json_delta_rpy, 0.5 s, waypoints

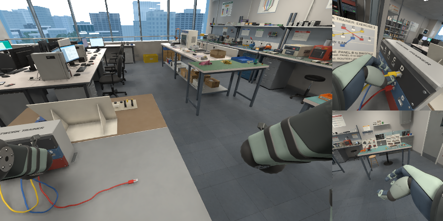R 450 -465 1127, 77 -31 -56, -38 -93 -1, 19, tips 13 17 104, 13 61 105, 5 36 62, -8 34 56. L 650 463 1063, 89 10 -45, 11 -99 0, 2, tips 12 -30 103, 13 -52 105, 6 -37 53, -8 -36 47. Base. Camera 142 -15 1516, 84 -15 -52, -17 -99 0

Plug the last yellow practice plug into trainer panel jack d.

{"right": {"position": {"x": 0.8, "y": -0.2, "z": -0.5}, "rotation": {"roll": 0.1, "pitch": 0.1, "yaw": 0.0}, "thumb": {"thumb_x": -0.4, "thumb_y": -0.3, "thumb_z": -0.1}, "index": {"index_x": -0.4, "index_y": 0.4, "index_z": -0.3}, "middle": {"middle_x": 0.0, "middle_y": 0.3, "middle_z": -0.3}, "ring": {"ring_x": 0.0, "ring_y": -0.2, "ring_z": 0.7}}, "left": {"position": {"x": 3.7, "y": -2.6, "z": -1.9}, "rotation": {"roll": 1.6, "pitch": -20.5, "yaw": -0.4}, "grip": 0.00, "thumb": {"thumb_x": 1.1, "thumb_y": -7.0, "thumb_z": -2.0}, "index": {"index_x": 1.0, "index_y": 7.0, "index_z": -2.1}, "middle": {"middle_x": 0.0, "middle_y": 0.4, "middle_z": 0.2}}}
